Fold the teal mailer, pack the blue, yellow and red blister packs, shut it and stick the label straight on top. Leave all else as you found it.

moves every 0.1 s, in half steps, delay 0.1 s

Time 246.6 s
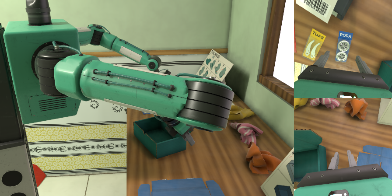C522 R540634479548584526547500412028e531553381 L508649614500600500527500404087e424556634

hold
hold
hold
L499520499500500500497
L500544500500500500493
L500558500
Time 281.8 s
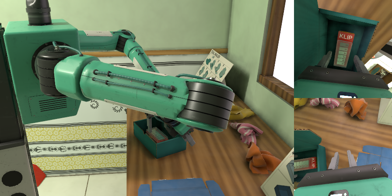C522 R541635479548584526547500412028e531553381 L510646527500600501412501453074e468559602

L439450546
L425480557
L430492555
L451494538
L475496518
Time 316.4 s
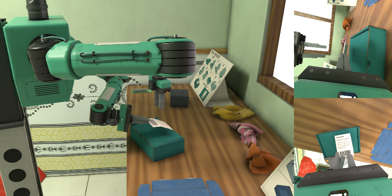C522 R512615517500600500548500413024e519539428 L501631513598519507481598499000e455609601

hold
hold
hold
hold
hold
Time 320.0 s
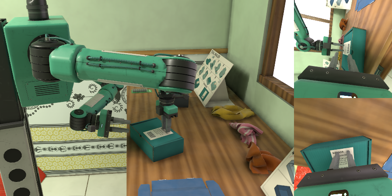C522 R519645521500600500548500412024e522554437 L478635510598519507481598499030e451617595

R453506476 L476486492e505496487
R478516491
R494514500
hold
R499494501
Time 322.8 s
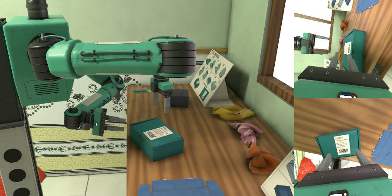C522 R514618518501600500548500412080e520540429 L475633508598519507481598498030e452615591

hold
hold
hold
hold
hold
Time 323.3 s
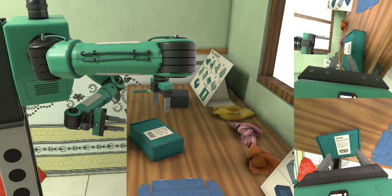C522 R514618519501600500548500412080e520540430 L475633508598519507481598498030e452615591

hold
hold
hold
hold
hold
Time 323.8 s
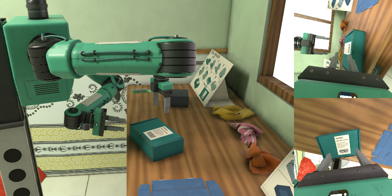C522 R514618519501600500548500412080e520540430 L475633508598519507481598498030e452615591

done
